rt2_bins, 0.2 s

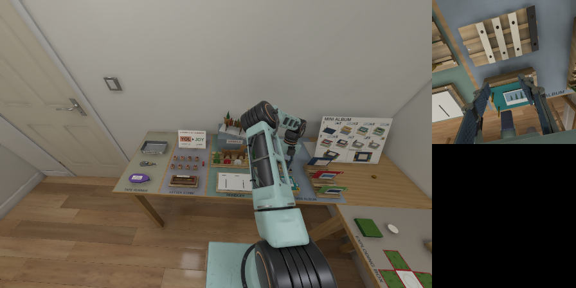R 515 -218 82, -22 1 -98, 0 -100 -1, 65. Base. Camera 1 139 780, 71 3 -71, 5 -100 0

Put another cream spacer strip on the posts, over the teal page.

0 133 131 127 128 100 128 188 128 128 128
